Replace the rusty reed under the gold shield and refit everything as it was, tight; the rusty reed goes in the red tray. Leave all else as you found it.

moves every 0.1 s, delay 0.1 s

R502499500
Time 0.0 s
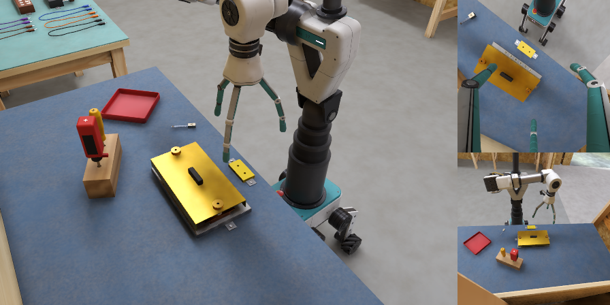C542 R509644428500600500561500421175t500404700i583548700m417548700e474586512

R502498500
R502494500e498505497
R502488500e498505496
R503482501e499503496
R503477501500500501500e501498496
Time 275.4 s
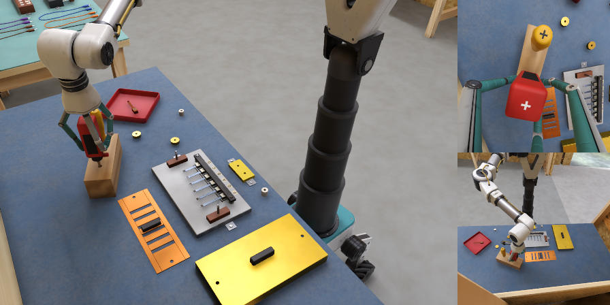C542 R418667440503600507599498485037t500455698i517506701m508508696e460574514

R501495500t500492501i508506499m485503501
R500493501t500487501i516512499m474509502
R500490501t500484501i522516499m461516502e500494500
R501487501t500484500i519513499m463514501e499492500
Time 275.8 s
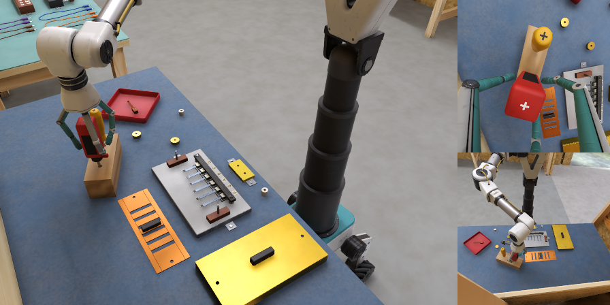C542 R418666440503600507599499485060t500443699i529515700m487515698e460573514

R501483500t500491500
R501481500t500498500m489503500
R501478501t500503500
R501476501t500504500
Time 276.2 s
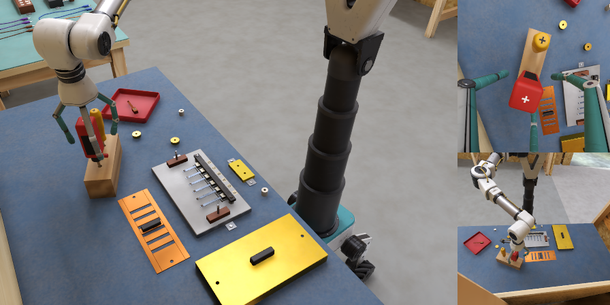C542 R417661440503600507599499485100t500433699i544525699m456526699e459570515

R501474501t500504500i500501500
R501473500t500504500
R501472500t500504500
R501472500t500504500
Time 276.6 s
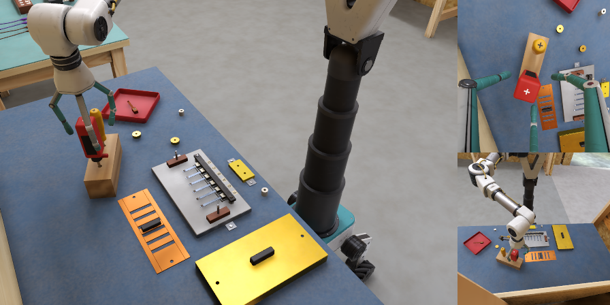C542 R417653441502600507599499485097t500439699i544525699m456526699e459566516

R501474501t500504500
R501475501t500504500e500487501
R501477500t500505500
R501478500t500505500
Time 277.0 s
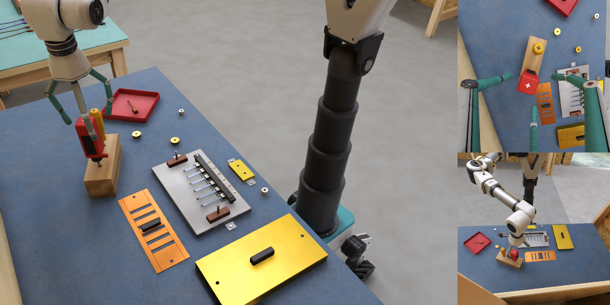C542 R417646441503600507599499485093t500443699i544525699m456526699e458563517

R501482501t500504500
R501485500
R501490501
R501494500
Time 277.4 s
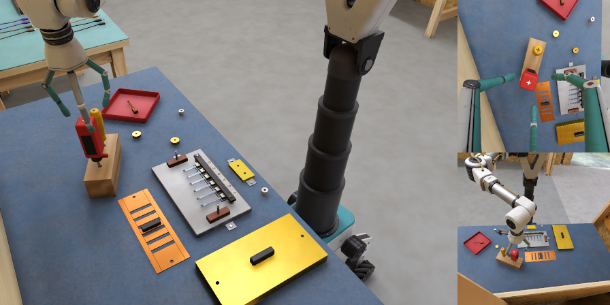C542 R417640441503600507599499485090t500448699i544526699m456526699e458560517

hold
hold
hold
R507496495500503500500t500503500i497498500m502498500
R513494489500506501500t500509500i493496500m507495500
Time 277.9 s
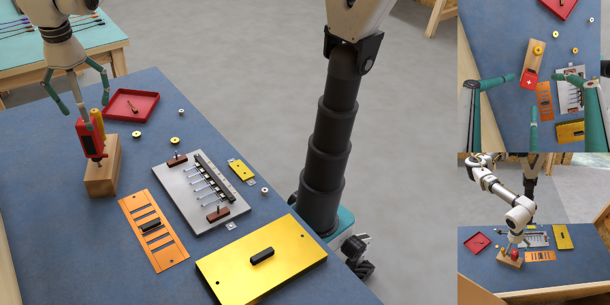C542 R416639441503600507599498485090t500448699i544526699m456526699e458559517

R525493478499510501500t500512500i490494500m511494500
R534495468499514502500t500512500i490494500m511494500
R542502460499517502500t500512500i490494500m510494500e507501476
R544512457499520502500t500511500i490494500m510494500e509505474
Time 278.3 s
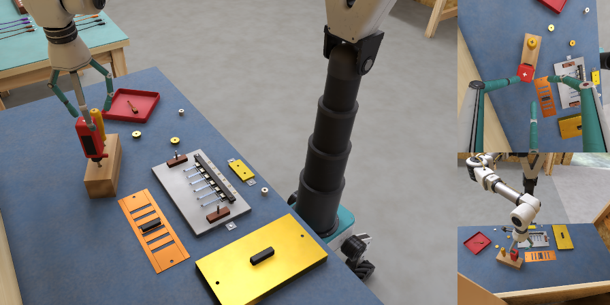C542 R422638435502600506597499476066t500461699i534520699m466520699e459559515

R541528461498521501500t500511500i490494500m510494500e508513472
R536541466498521501500t500503499i496498499m505498499
R532552471498521501500t500517495i479488493m521488493
R530555472498521502500t500503501i497499501m503499501
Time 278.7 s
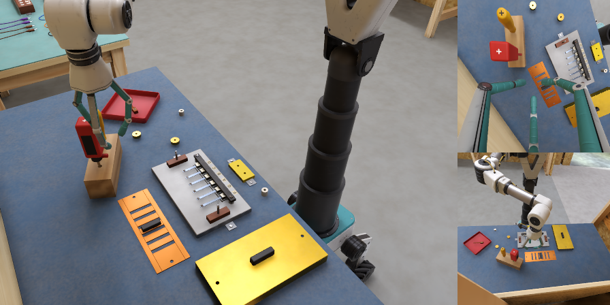C542 R434645422502600505589501455039t500474699i522513699m478513699e461562506

R530556472498521502500i502501503m497501503
R530556472498520502500
R530557472498520501500e520533472
R529557473498520501500e522532472
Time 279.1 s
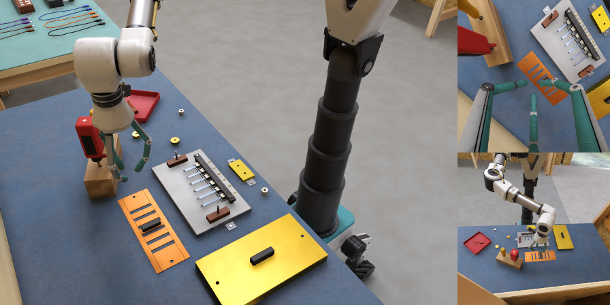C542 R443663413501600503576501435031t500477700i519511700m481511700e465572499

R525555476498520501500e523531474
R521553481498518501500e522531478
R514544488498515501500
R508533494498511501500
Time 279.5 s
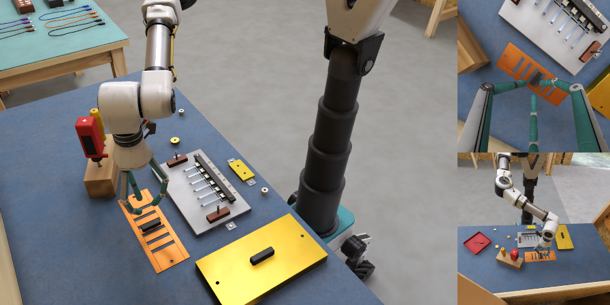C542 R452684404501600501558500419032t500477700i519511700m480511700e473585488

R504518498
R502508500
hold
hold
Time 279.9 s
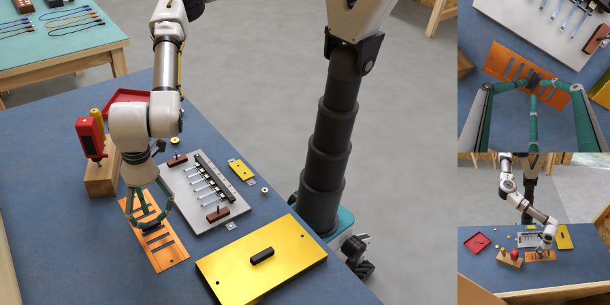C542 R453690403500600500552500415032t500477700i519511700m480511700e475587488

hold
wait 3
R502504501
R502510502501500500500
R502514502
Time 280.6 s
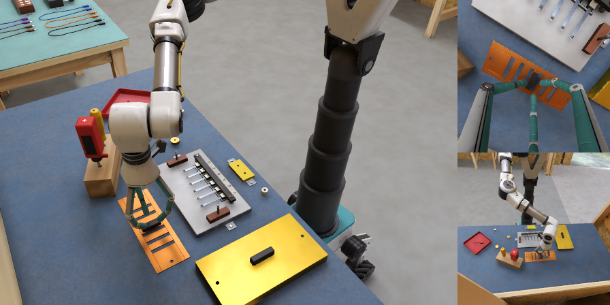C542 R453691403500600499552500415032t500477700i519511700m480511700e475588488

R502515501
R501514501
R501513501
R501509501
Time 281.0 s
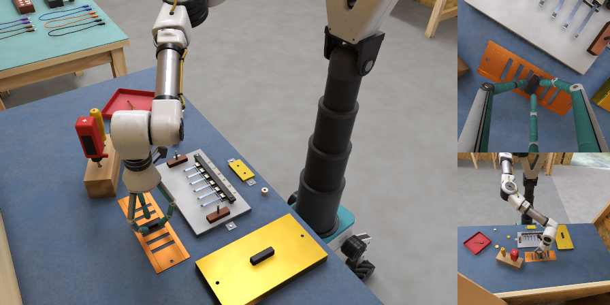C542 R453696403500600500552500415032t500477700i519511700m480511700e477591486

hold
hold
R502499500
hold
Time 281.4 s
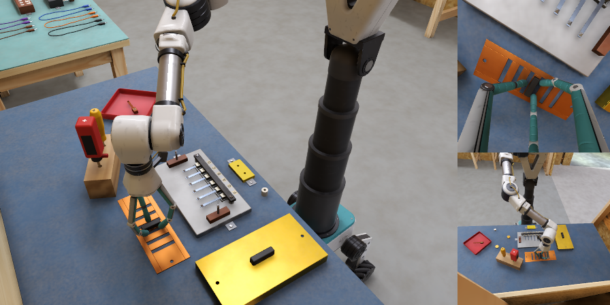C542 R453698403500600500552500415032t500477700i519511700m480511700e478592486

hold
Rt500505500i495497500m505497500
hold
Rt500506500i495497500m505497500
Rt500505500i495497500m505498500
Rt500501500i495497500m506497500
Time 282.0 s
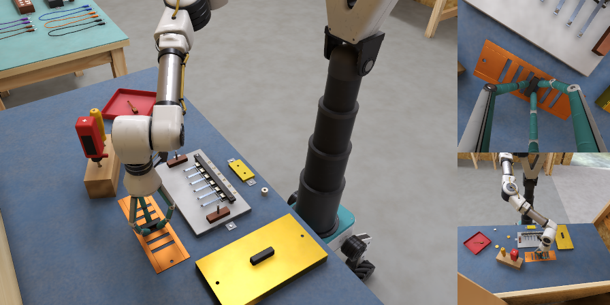C542 R453698403500600500552500415021t500482700i514508700m485508700e478592486

Ri499499499m506497499
Rm506496499
Rm506496499
hold
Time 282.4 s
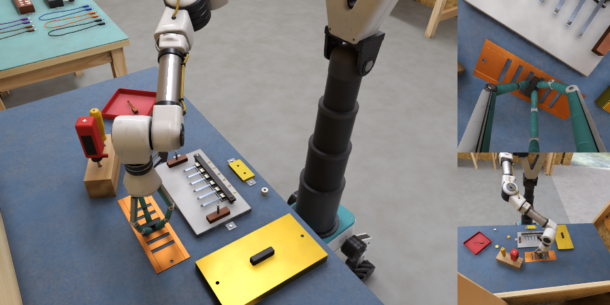C542 R453698403500600500552500415016t500482700i512507699m491507700e478592486

Rm505495499
Rm505495499
Rt500507498i495497498m506494497
Rt500512496i488493496m512490494
Rt500516494i484490493m517487490
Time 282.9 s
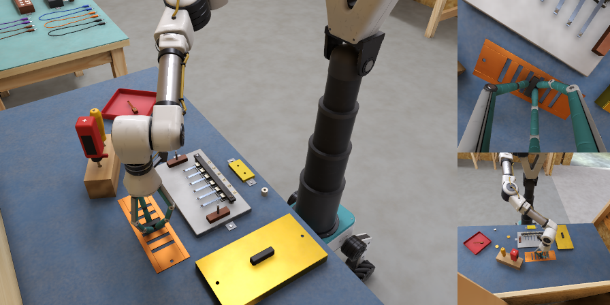C542 R453698403500600500552500415013t500482700i511506699m495506700e478592486

R502494500i488491494m514488492
R502486500t500515495i490491495
R504474502m512488493
R507462507m512487493e481478516
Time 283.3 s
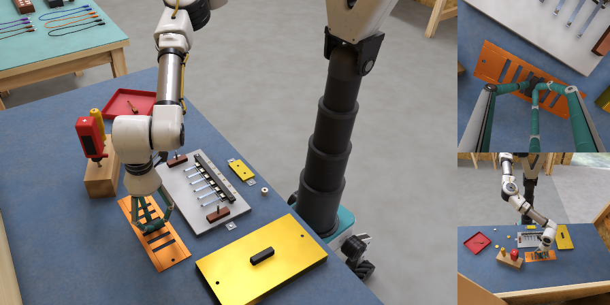C542 R453698403500600500552500415008t500484699i507505698m498506699e478592486

R517457519
R530458535
R542462549
R549465557i490491495m511486493e470480557
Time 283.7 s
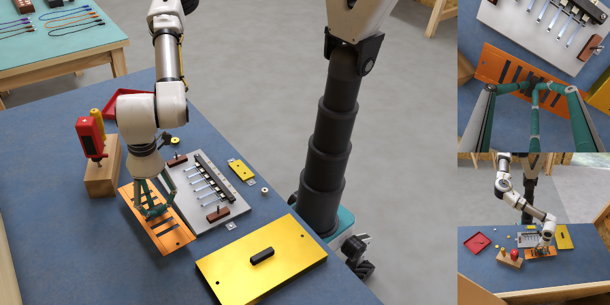C542 R457686408500600500552500415008t500484699i507505698m498505699e470585495

R551468558e476483553
R551473556e481484549
R543485547
R530501532i491490495m510486493
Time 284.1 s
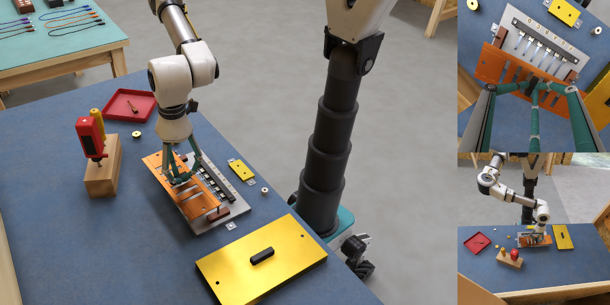C542 R472676425499600500552500415008t500484699i507505698m498505699e461579513

R517511517
R508511506
hold
Rm509486494
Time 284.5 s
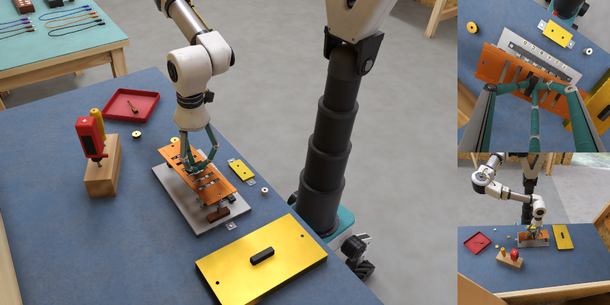C542 R480678434500600500552500415008t500483699i507505697m498505698e460580519

R502499500
hold
hold
hold
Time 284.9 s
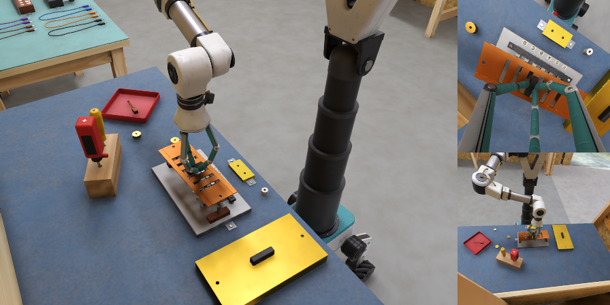C542 R480678434500600500552500415008t500483699i507505697m498505698e460580519

Ri492490496m508485495
R501498500
hold
hold
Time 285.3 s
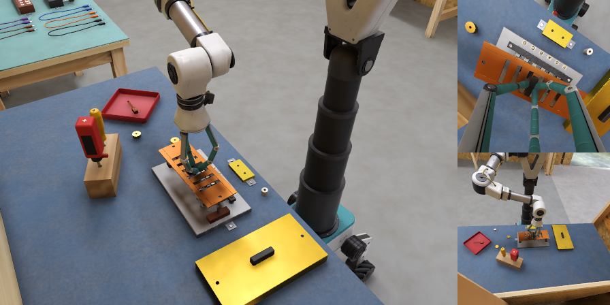C542 R480678434500600500552500415008t500483699i507504698m498504699e460580519

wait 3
R502501499501502501500
R502504499501503502500
R502507498501504503500i493490496m507485494
R502507498501505503500
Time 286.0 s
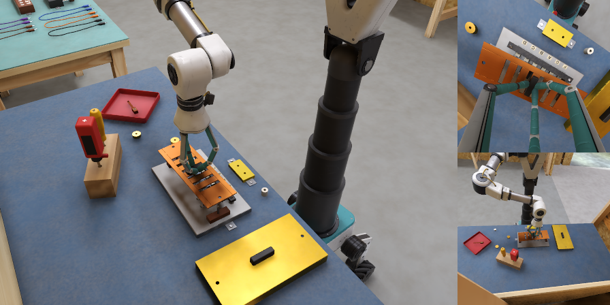C542 R480679433499600501551501414008t500483699i507504698m498504699e460580519

R502505499
hold
hold
hold
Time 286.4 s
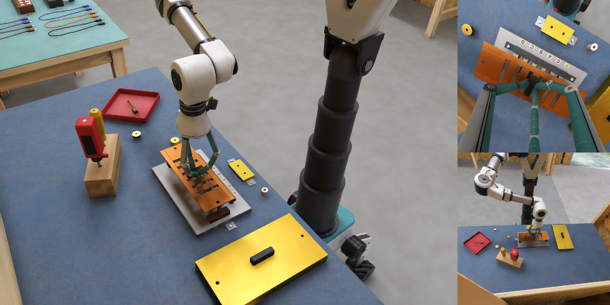C542 R480682433497600502547503412008t500483699i507504698m498504699e461582517

hold
hold
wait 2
R502498500t500517494i494490496
R502500500
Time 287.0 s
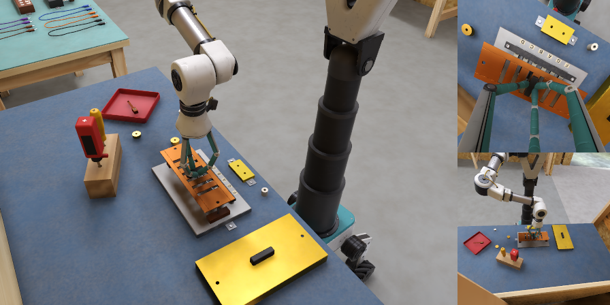C542 R480682433497600502547503412008t500482699i508504698m498504699e461582517

R502501499
R502502499
R502502499
R502502500
